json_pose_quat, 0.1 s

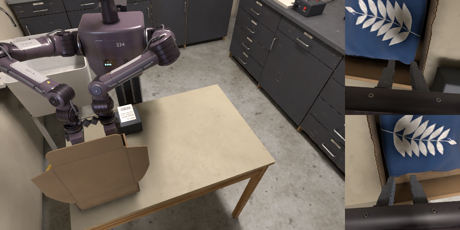R 474 -165 897, 13 4 -99, 96 23 14, 26. L 443 -34 896, 13 3 -99, -96 -24 -14, 26. Base. Camera 1094 165 1759, -67 7 -74, 11 99 0
{"right": {"position": [0.474, -0.165, 0.897], "rotation": [0.041, 0.616, 0.784, 0.057], "gripper": 0.026}, "left": {"position": [0.443, -0.034, 0.896], "rotation": [0.053, -0.785, 0.615, -0.044], "gripper": 0.026}, "base": [0.000, 0.000, 0.000]}

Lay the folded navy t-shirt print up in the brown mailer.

{"right": {"position": [0.477, -0.167, 0.919], "rotation": [0.029, 0.613, 0.785, 0.080], "gripper": 0.034}, "left": {"position": [0.444, -0.032, 0.918], "rotation": [0.034, -0.786, 0.614, -0.059], "gripper": 0.034}}
